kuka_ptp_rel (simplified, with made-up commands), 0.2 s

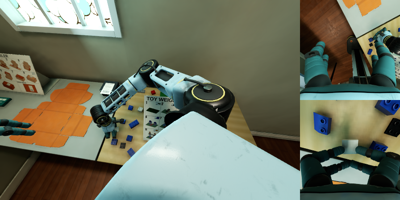R joints 72 29 -106 95 -110 67 113, 420 -86 803, 0 0 -100, -76 65 0, 20, tips 19 -18 108, 19 18 109, -19 6 108, -19 -6 108. L joints 111 42 -94 101 -72 97 -31, 458 153 1143, 0 0 -100, 0 -100 0, 112, tips 19 66 131, 19 -66 131, -19 -66 131, -19 66 131. Torso joints 749. Base. Head -52 54. Camera 100 -57 1440, 36 -46 -81, -79 -62 0

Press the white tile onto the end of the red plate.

R: PTP_REL {A1 4.27, A2 4.48, A3 -0.80, A4 4.66, A5 2.89, A6 1.03, A7 -7.91}
R: GRIP(5.2)
R: SET_thumb({thumb_x 0.0, thumb_y 1.1, thumb_z 0.1})
R: SET_index({index_x 0.0, index_y -1.7, index_z -1.2})
R: SET_middle({middle_x 0.0, middle_y -2.0, middle_z -0.3})
R: SET_ring({ring_x 0.0, ring_y 2.0, ring_z -0.4})
L: PTP_REL {A1 -0.02, A2 -0.05, A3 -0.01, A4 -0.07, A5 -0.01, A6 0.00, A7 -0.02}
